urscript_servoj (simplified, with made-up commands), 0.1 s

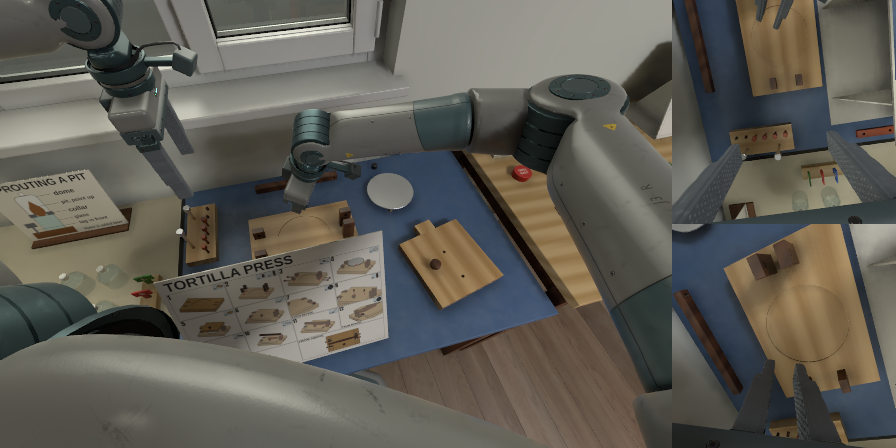R joints 85 -4 -103 96 -109 65 15, 502 223 180, 15 26 -95, -99 1 -15, 23. L joints 118 77 -110 135 99 -92 -4, 405 393 348, 1 1 -100, -87 -50 -1, 102. Torso joints 769. Base. Head 16 57. Camera 122 23 740, 52 15 -84, 27 -96 0
right: servoj([1.4846, -0.0729, -1.7919, 1.6760, -1.9062, 1.1409, 0.2640])
right: rq_move(210)
left: servoj([2.0670, 1.3450, -1.9136, 2.3477, 1.7305, -1.6019, -0.0641])
left: rq_move(53)
set_torso([0.769])
set_base([0.000, 0.000, 0.0000])
set_head([0.2764, 0.9960])

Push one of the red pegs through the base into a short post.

right: servoj([1.4840, -0.0745, -1.7921, 1.6728, -1.9050, 1.1410, 0.2618])
left: servoj([2.0660, 1.3460, -1.9145, 2.3456, 1.7294, -1.6013, -0.0666])
set_base([0.001, 0.001, 0.0062])
set_head([0.2740, 0.9956])
